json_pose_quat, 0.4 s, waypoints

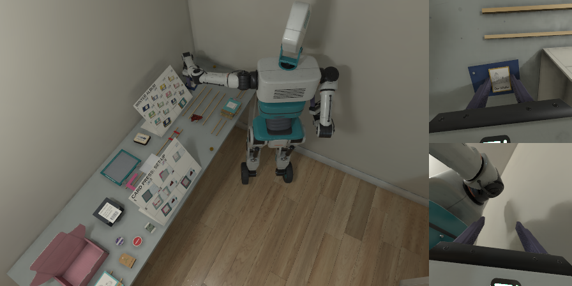R 116 -242 250, 41 18 89, 60 -79 -12, 90. L 455 614 15, 0 0 -100, -91 42 0, 55. Base. Camera -1041 362 1487, 53 4 -85, -1 -100 -6
{"right": {"position": [0.116, -0.242, 0.250], "rotation": [0.321, -0.230, -0.016, -0.919], "gripper": 0.090}, "left": {"position": [0.455, 0.614, 0.015], "rotation": [0.001, -0.537, 0.844, 0.002], "gripper": 0.055}, "base": [0.000, 0.000, 0.000]}

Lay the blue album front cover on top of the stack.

{"right": {"position": [0.116, -0.241, 0.250]}, "left": {"position": [0.455, 0.614, 0.024], "gripper": 0.045}}
